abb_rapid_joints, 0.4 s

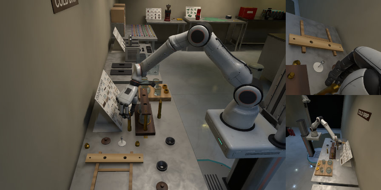R joints 32 44 91 33 60 -133, 631 -201 128, 0 -1 -100, 64 77 0, 14, tips 21 46 176, 34 82 178, 9 82 178, -14 57 93, -30 56 84. Torso joints 553. Base. Camera 618 702 840, -7 -85 -53, -100 6 3
MoveAbsJ [32.2,43.6,91.1,33.1,60.2,-132.6], vmax, fine, tool0;
g_MoveTo 14.0;
Set_thumb [21.2,46.5,176.2];
Set_index [34.0,81.9,177.8];
Set_middle [8.9,81.7,177.5];
Set_ring [-14.3,57.2,93.5];
Set_little [-30.3,55.6,84.1];
Set_torso [552.6];
Set_base [0.0,0.0,0.0];

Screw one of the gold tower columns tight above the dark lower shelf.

MoveAbsJ [32.2,42.8,91.2,32.5,60.8,-132.1], vmax, fine, tool0;
g_MoveTo 0.0;
Set_thumb [22.4,58.8,173.1];
Set_index [32.8,76.3,176.0];
Set_middle [8.5,75.8,174.7];
Set_ring [-14.2,57.2,86.3];
Set_little [-29.0,57.3,78.2];
